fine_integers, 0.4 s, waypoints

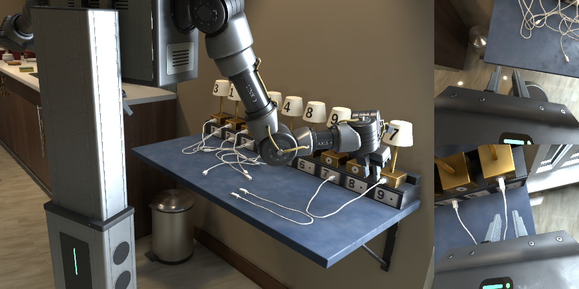R 470 -612 128, 43 -15 -89, -34 -94 0, 25. L 410 333 199, 53 -22 -82, -39 -92 0, 25. Base. Camera -753 -725 604, 83 45 -33, 49 -87 3
46985,-61218,12807,29363,-5189,7015,2484,41028,33263,19940,28316,-5703,8883,2484,0,0,0

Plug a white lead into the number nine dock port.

53681,-55553,16983,28447,1060,8762,2484,41042,33246,19942,28316,-5705,8883,2484,0,-1,1
